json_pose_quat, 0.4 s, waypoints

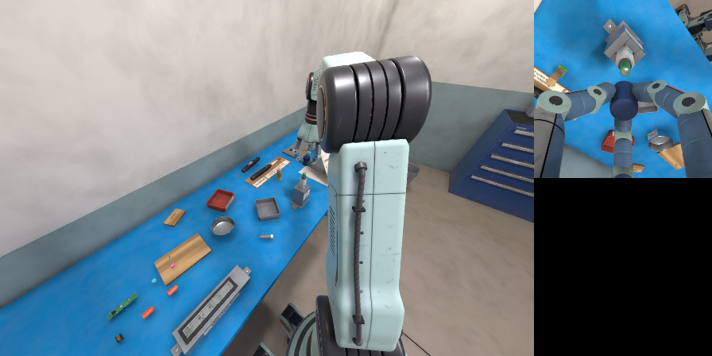R 303 -371 230, 1 1 -100, -30 95 1, 18, tips 0 -16 146, 15 10 147, -15 9 146. Base. Camera 34 147 610, 52 -57 -64, -74 -67 0
{"arm": {"position": [0.303, -0.371, 0.230], "rotation": [0.007, -0.153, 0.988, 0.005], "gripper": 0.018, "thumb": [0.000, -0.016, 0.146], "index": [0.015, 0.010, 0.147], "middle": [-0.015, 0.009, 0.146]}, "base": [0.000, 0.000, 0.000]}

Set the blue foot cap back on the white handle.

{"arm": {"position": [0.299, -0.371, 0.213], "rotation": [0.001, -0.188, 0.982, 0.003], "gripper": 0.004, "thumb": [0.000, -0.005, 0.141], "index": [0.000, 0.001, 0.139], "middle": [-0.002, 0.003, 0.140]}}
